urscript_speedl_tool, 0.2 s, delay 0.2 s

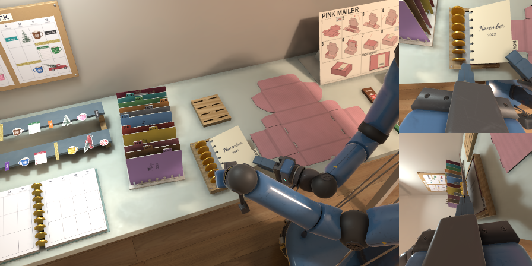R 225 962 692, -82 20 54, 31 94 11, 1. L 112 942 615, -9 82 56, 99 0 16, 0. Base. Camera 1035, 2 77 64, 100 -3 0

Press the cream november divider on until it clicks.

speedl(in_tool([-0.038, -0.007, 0.029, 0.00, 0.00, 0.00]), a=5) # right
rq_move(255) # right
speedl(in_tool([0.125, 0.027, 0.129, 0.00, 0.00, 0.00]), a=5) # left
rq_move(255) # left
set_base([0.000, 0.000, 0.00])
